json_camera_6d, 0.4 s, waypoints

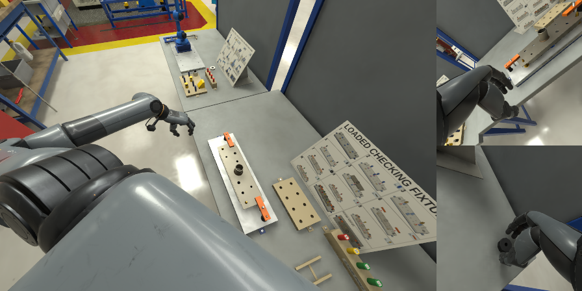R 761 561 467, -1 56 83, 50 -72 49, 45, tips 16 16 123, 26 78 124, 6 78 124, -13 40 67. L -163 -59 737, 0 55 84, -96 23 -15, 40, tips 17 -19 123, 26 -75 124, 6 -75 124, -13 -40 67. Base. Camera 729, 0 -55 -83
{"right": {"position": [0.761, 0.561, 0.467], "rotation": [-0.867, -0.417, 0.273, 0.498, -0.717, 0.488], "gripper": 0.045, "thumb": [0.016, 0.016, 0.123], "index": [0.026, 0.078, 0.124], "middle": [0.006, 0.078, 0.124], "ring": [-0.013, 0.040, 0.067]}, "left": {"position": [-0.163, -0.059, 0.737], "rotation": [0.277, 0.805, -0.525, -0.961, 0.231, -0.153], "gripper": 0.040, "thumb": [0.017, -0.019, 0.123], "index": [0.026, -0.075, 0.124], "middle": [0.006, -0.075, 0.124], "ring": [-0.013, -0.040, 0.067]}, "base": [0.000, 0.000, 0.000]}

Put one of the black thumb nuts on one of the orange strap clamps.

{"right": {"position": [0.761, 0.566, 0.474], "rotation": [-0.867, -0.415, 0.275, 0.498, -0.716, 0.489], "gripper": 0.046, "thumb": [0.017, 0.016, 0.123], "index": [0.026, 0.078, 0.124], "middle": [0.006, 0.078, 0.124], "ring": [-0.013, 0.040, 0.067]}, "left": {"position": [-0.163, -0.059, 0.737], "rotation": [0.277, 0.805, -0.525, -0.961, 0.231, -0.153], "gripper": 0.040, "thumb": [0.017, -0.019, 0.123], "index": [0.026, -0.076, 0.124], "middle": [0.006, -0.075, 0.124], "ring": [-0.013, -0.040, 0.067]}, "base": [0.000, 0.000, 0.000]}
